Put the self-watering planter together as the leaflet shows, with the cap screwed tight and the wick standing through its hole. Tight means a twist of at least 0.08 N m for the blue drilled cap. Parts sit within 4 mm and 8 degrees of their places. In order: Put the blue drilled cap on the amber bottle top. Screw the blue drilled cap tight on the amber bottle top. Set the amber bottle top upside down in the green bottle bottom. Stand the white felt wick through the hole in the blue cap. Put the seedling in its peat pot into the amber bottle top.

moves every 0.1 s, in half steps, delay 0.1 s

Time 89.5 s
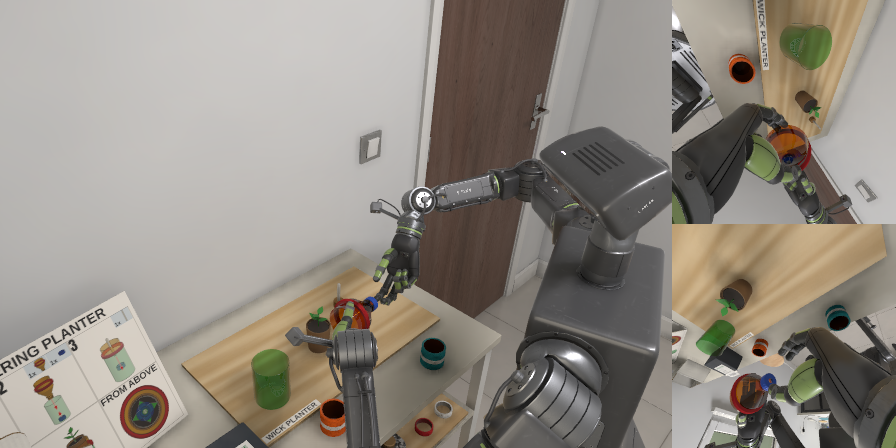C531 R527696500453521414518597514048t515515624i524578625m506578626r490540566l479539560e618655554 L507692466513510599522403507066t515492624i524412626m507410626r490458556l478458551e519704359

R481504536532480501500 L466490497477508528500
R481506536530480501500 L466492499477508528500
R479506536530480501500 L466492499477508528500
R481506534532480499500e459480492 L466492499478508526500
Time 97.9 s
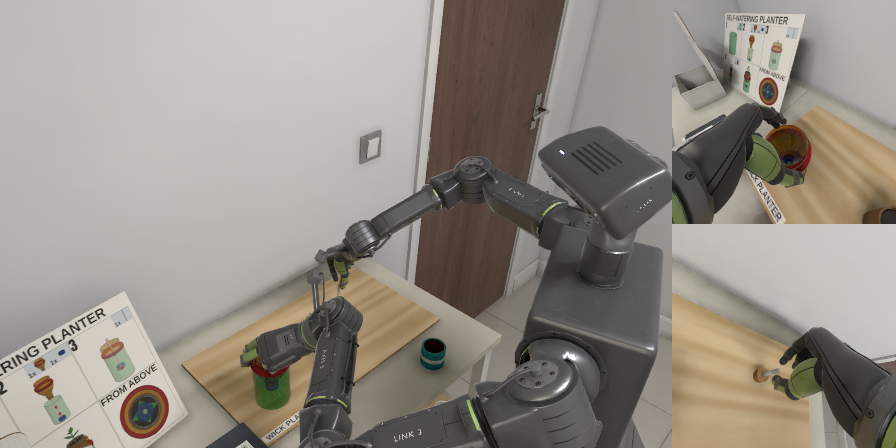C531 R506728545506600504450500587007t515531625i516562626m506543574r490540566l479539560e584651543 L469714465478586546593505536083t515502624i524405626m507404626r490459560l478460554e503683376

R502504498t500505500i500494500 L502488496r500500504l500500503
Rt500505500i500495500 L503474492r500500502l500500502
Rt499504500i500494500 L503458488r500500502
Rt500505500i501494500 L502446482500498500500r500500502
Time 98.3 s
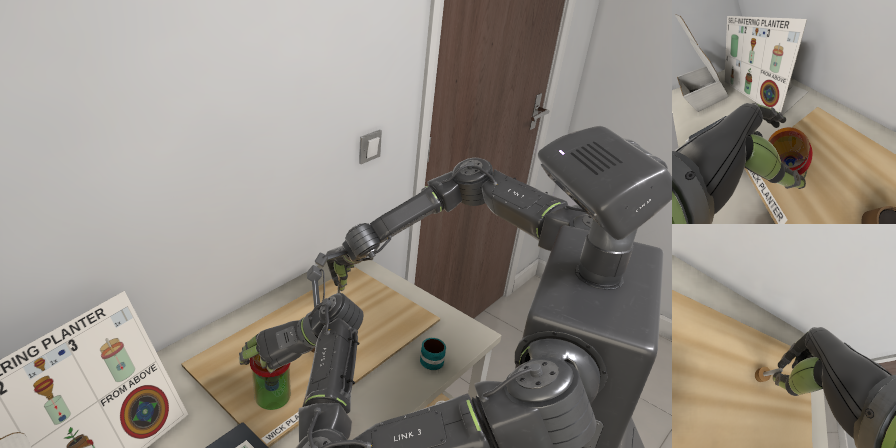C531 R506729545506600504450500587000t515535625i516556626m506543574r490540566l479539560e584651542 L470709464478586546593505536092t515507624i524400626m507400626r490459564l478460558e502682375

Rt500502499i501497499 L493444465502494500500r500501501l501500501e490472479
Rt501505498i501495498m500500498r500500498l500500498 L483450448506488503500r500501501e493474461
Rm500500497r500500497 L470456429508484505500e499480444
Rt501508498i501494498m500500497l501500497 L460462414510482505500l500501501
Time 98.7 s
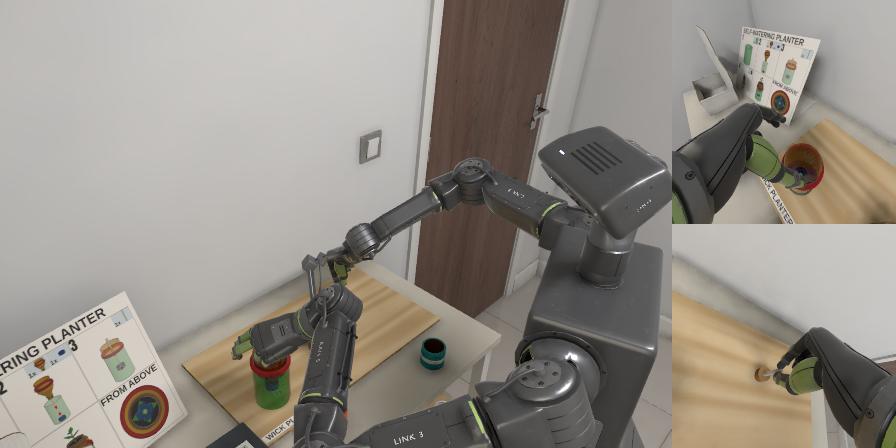C531 R506729545506600504450500587000t515536624i516555626m506544572r490540564l478539558e584651543 L466698454473584547590505543092t515507624i524400626m507400626r490460566l479460559e501676367

R502498498m500500497r500500497 L456464408512480505500
L458464410512478505500
Rm500500498r500501498l500501498 L458464410510478505500e514478435
L458466412510478505500
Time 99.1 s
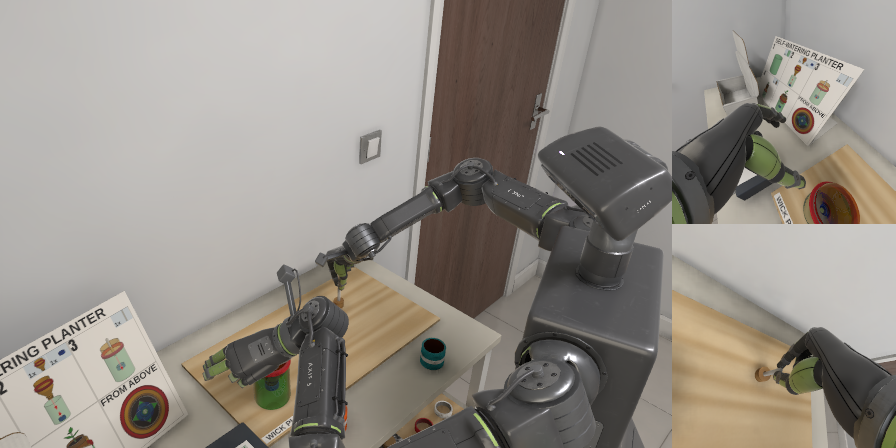C531 R506729545506600504450500587000t515537624i517555626m506544569r490541561l479540556e584651543 L455691434462579549582504557092t515507624i524400626m507400626r490460566l479461560e504673351

L458464412510478505500
L458464412510480505500
L460466414510480505500
L463468420510480505500e520478456
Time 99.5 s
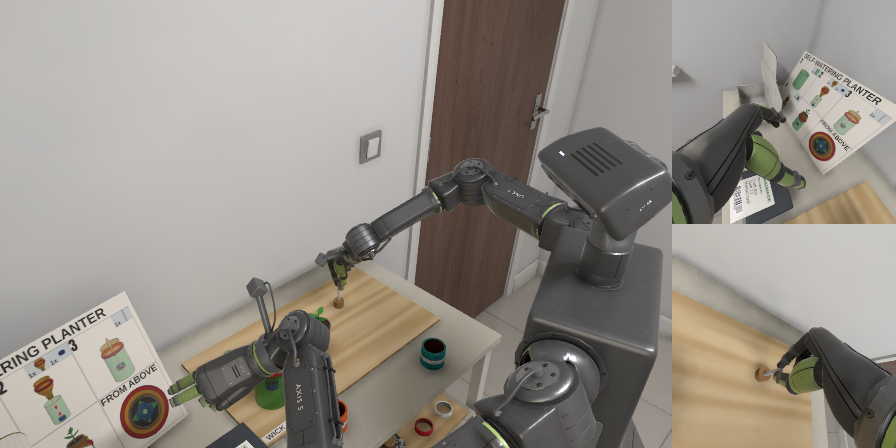C531 R506729545506600504450500587000t515537624i517555626m506544569r490541561l479540555e584651543 L445683415452574548572502569092t515507624i524400626m507400626r490460566l479461560e509669339

L473474439508486503500
L484482460504490502500
L492490481
hold
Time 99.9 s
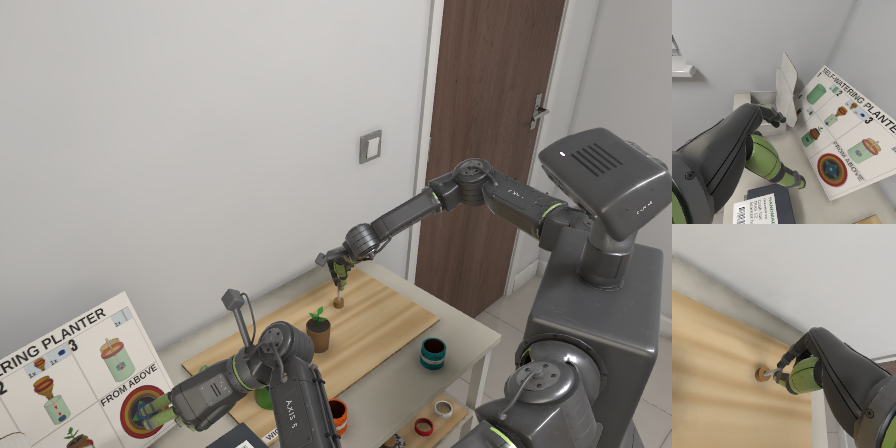C531 R506729544506600504450500587000t515537624i517555626m506544569r490541561l479540555e584651543 L440679405447571547566500575092t515507624i524400626m507400626r490460566l479461560e511666334

hold
hold
hold
hold
L504498502
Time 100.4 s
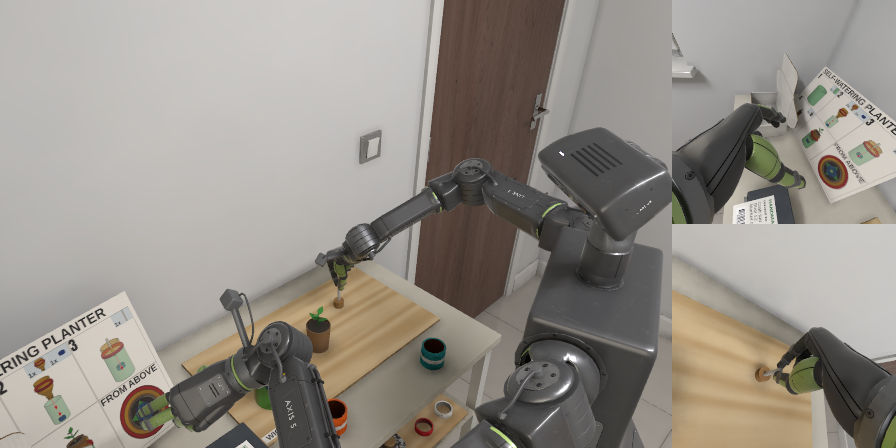C531 R506729544506600504450500587000t515537624i517555626m506544569r490541561l479540555e584651543 L440679405447571547566500575092t515507624i524400626m507400626r490460566l479461560e511666334

L506498503
hold
hold
L502496500
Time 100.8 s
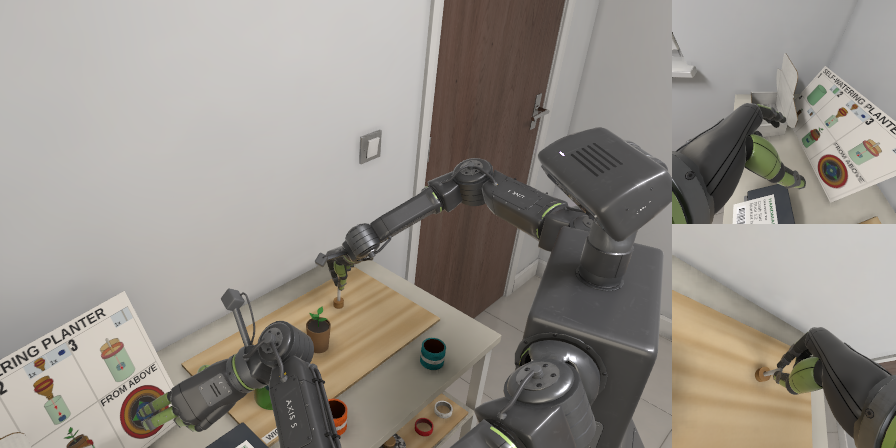C531 R506729544506600504450500587000t515537624i517555626m506544569r490541561l479540555e584651543 L440679406447571546566500575092t515507624i524400626m507400626r490460566l479461560e511666334

hold
Rt502506499 Li499499500
Lt500501500i497498500m499514498
Lt500503500i494496499m498542483
Lt500505499i493496498m499552461
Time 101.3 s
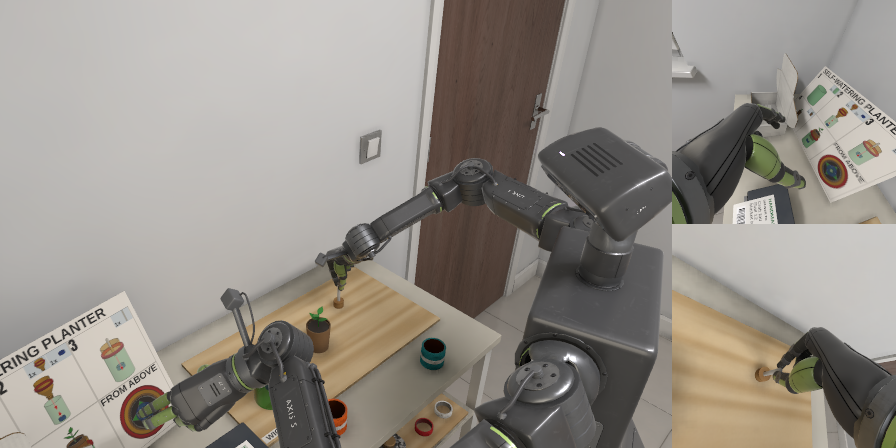C531 R506729544506600504450500587000t516536625i517555626m506544569r490541561l479540555e584651543 L440679406447571547566500575081t515509624i519396625m505431617r490460566l479461560e511666334

Lm501537455
Li497498499m501515467
hold
Lm500501495
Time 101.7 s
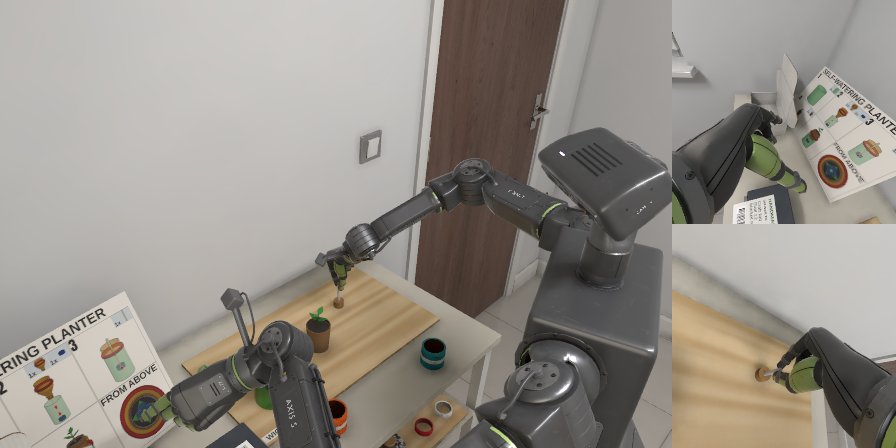C531 R506729544506600504450500587000t516536625i517555626m506544569r490541561l479540555e584651543 L440679406447571547566500575071t515512623i515396624m506456576r490460566l479461560e511666334

hold
R502496500
R502490500
R502482500
R502474500
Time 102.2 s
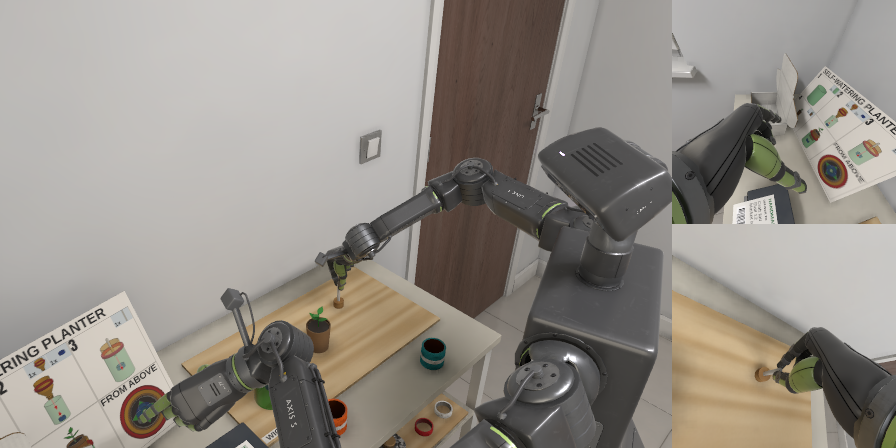C531 R505727545506600504450500587000t516536625i517555626m506544569r490541561l479540555e584650543 L440679406447571547566500575072t515512623i515394624m506456575r490460566l479461560e511666334

R502460496500496500500
R501444492500488500500
R497428486500482500500
R492416475498476500500
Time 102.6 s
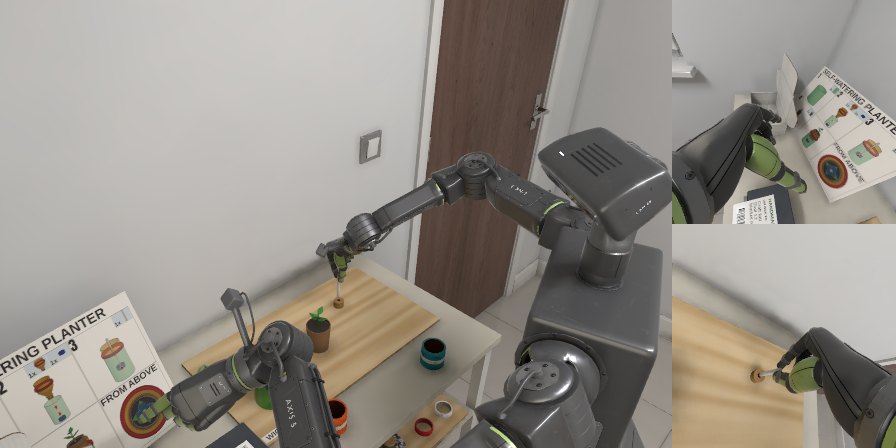C531 R505716543506600505444500583000t516536625i517555626m506544569r490541561l479540555e587645544 L440679406447571547566500575072t515512623i515394624m506456575r490460566l479461560e511666334

R486414461498472500500
R479418448500470500500
R474428437500470500500e485462485
R468438429500470500500
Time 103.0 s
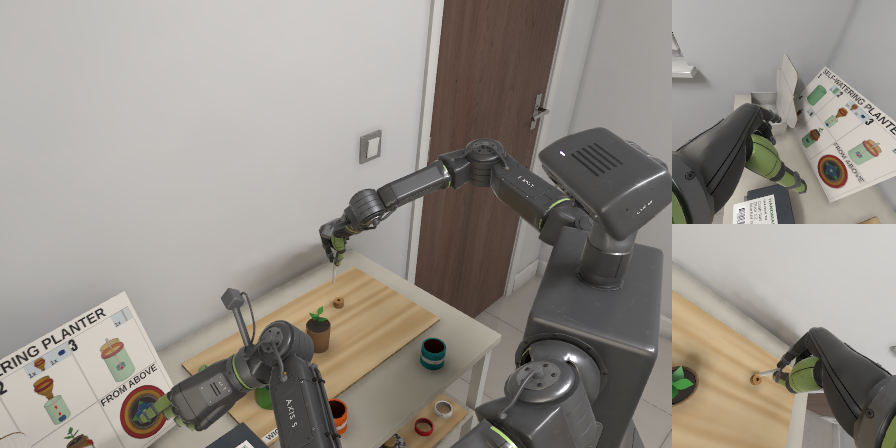C531 R501701534505600505429500570000t516536625i517555626m506544569r490541561l479540555e587636543 L440679406447571546566500575072t515512623i515394624m506456575r490460566l479461560e511666334

R467448421500470500500
R465456417498470500500
R464462414498470500500
R464470414500470500500
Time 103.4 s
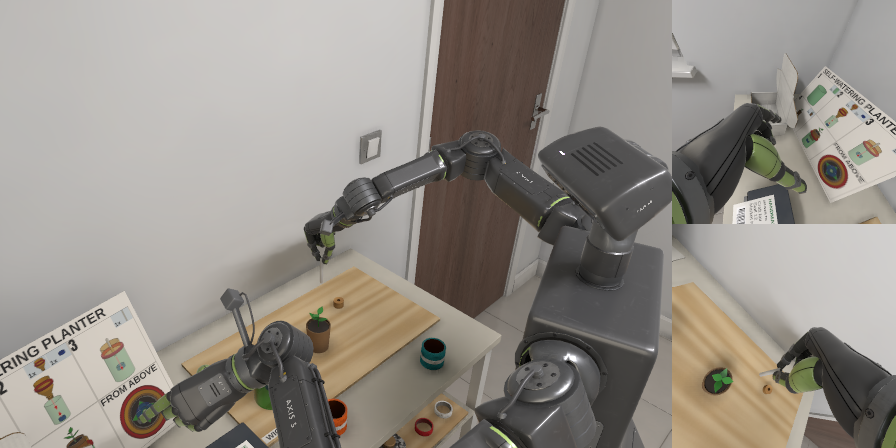C531 R493690517504600506415500552000t516536625i517555626m506544569r490541561l479540555e579632537 L440679405447571546566500575072t515512623i515394624m506456575r490460566l479461560e511666334

R464476412500470500500
R462480410500470502500
R462486410500470502500
R462492410498470500500
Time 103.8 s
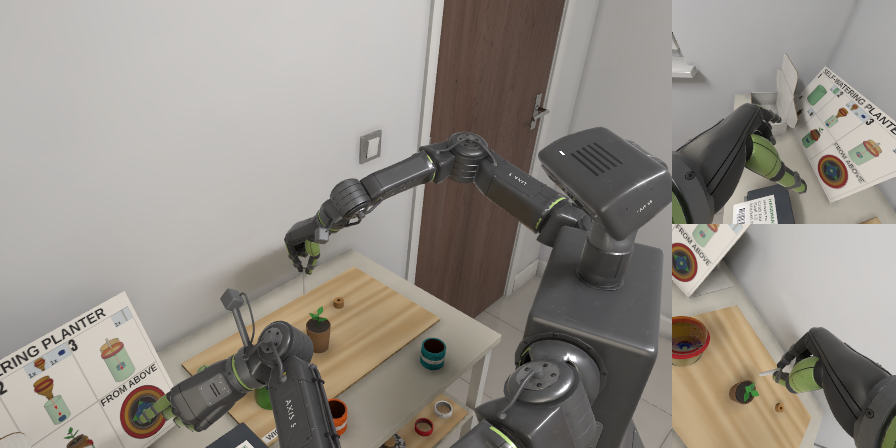C531 R484686497502600507405500532000t516536625i517555626m506544569r490541561l479540555e570631528 L440679405447571546566500575072t515512623i515394624m506456575r490460566l479461560e511666334

R462498412498472500500
R462504410500472502500
R464512414500470502500
R467520423500472500500
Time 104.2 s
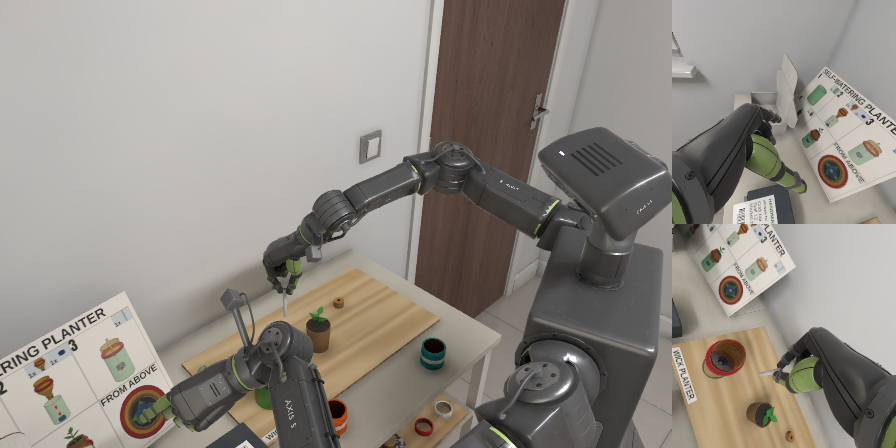C531 R474686477501600507401500510000t516536625i517555626m506544569r490541561l479540555e560633516 L440679405447571546566500575072t515512623i515394624m506456575r490460566l479461560e511666334

R475526440500478500500
R486524461500484502500
R494514481498490502500
R501504494
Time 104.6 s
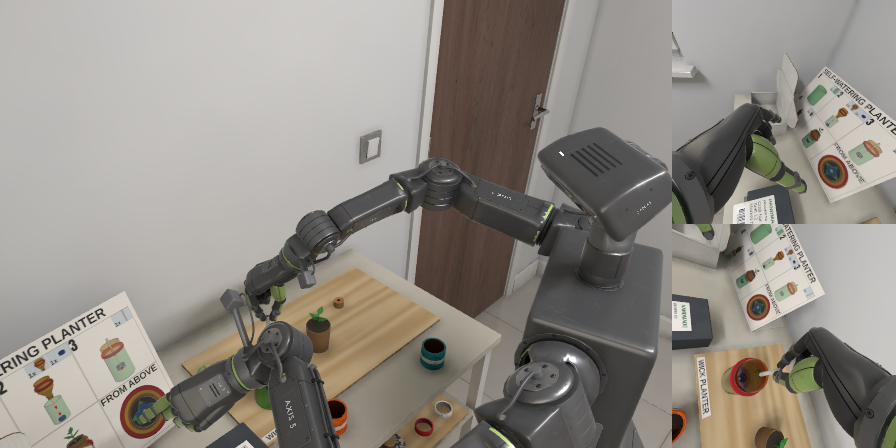C531 R469691466500600507400500495000t516536625i517555626m506544569r490541561l479540555e556638510 L440679405447571547566500575072t515512623i515394624m506456575r490460566l479461560e511666334

hold
hold
hold
hold
R504498502
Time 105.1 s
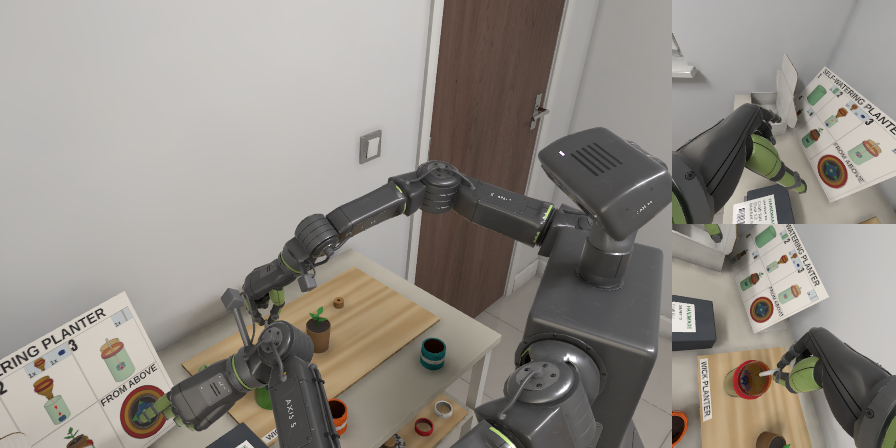C531 R469692465500600506400500494000t516536625i517555626m506544569r490541561l479540555e556638510 L440679405447571547566500575072t515512623i515394624m506456575r490460566l479461560e511666334

hold
R504498504
hold
hold
hold
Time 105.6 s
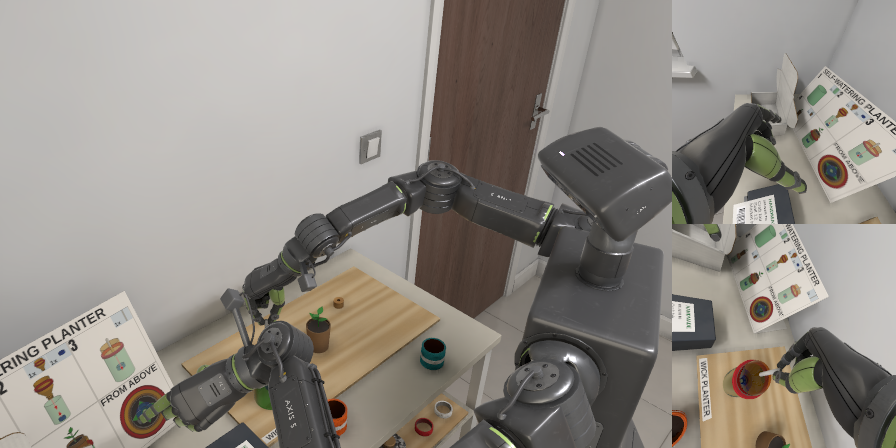C531 R469692466500600506400500494000t516536625i517555626m506544569r490541561l479540555e556638510 L440679405447571547566500575072t515512623i515394624m506456575r490460566l479461560e511666334

R504506500502500500500
R506518501
R506532499502500498500
R504544498
R504552498502500498500
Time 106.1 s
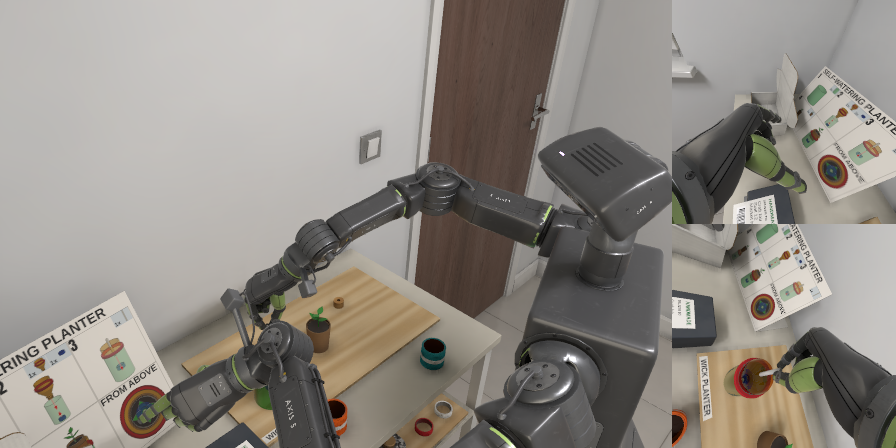C531 R469697465501600508400501494000t516536625i517555626m506544569r490541561l479540555e555641509 L440679405447571547566500575072t515512623i515394624m506456575r490460566l479461560e511666334

R504554500t500507498
R504552500
R504552500
R504544502
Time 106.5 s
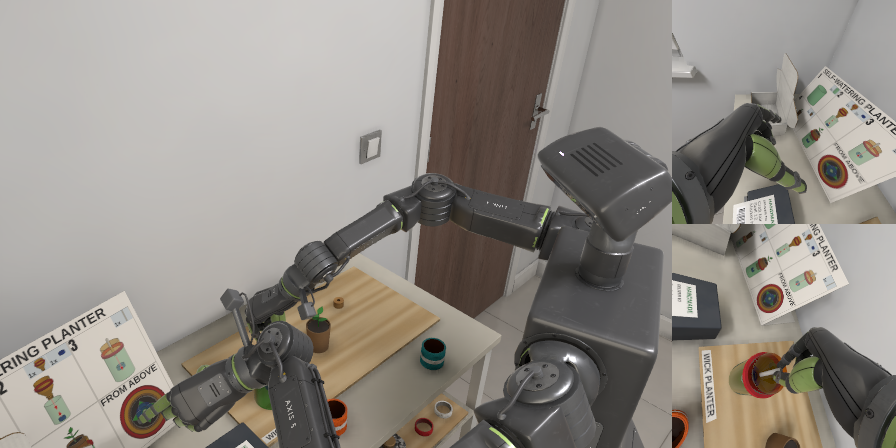C531 R469711465502600509400502494000t516537625i517555626m506544569r490541561l479540555e554647508 L440679405447571547566500575072t515512623i515394624m506456575r490460566l479461560e511666334

R504536502
R502524500
R504518500
R504510500
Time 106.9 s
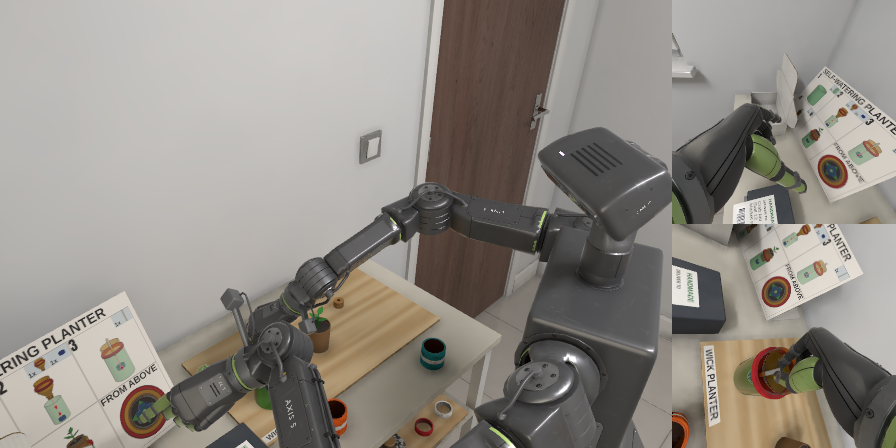C531 R469717465502600508400502494000t516537625i517555626m506544569r490541561l479540555e554651508 L440679406447571547566500575072t515512623i515394624m506456575r490460566l479461560e511666334

R504506500
hold
R502498502
hold
